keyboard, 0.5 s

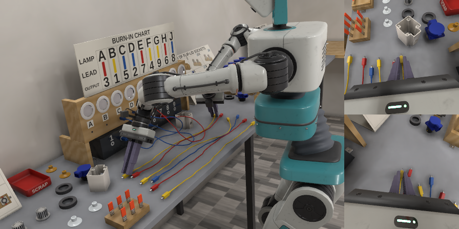R 149 593 1538, 17 82 55, 96 0 -28, 11. L -230 592 1048, -35 81 -46, -80 0 60, 11. Base. Camera 1393, -4 35 94, 99 11 0

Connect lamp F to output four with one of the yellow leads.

R> a3 r11 s6 q1 j1 x11 L> d4 r16 w11 e3 x11
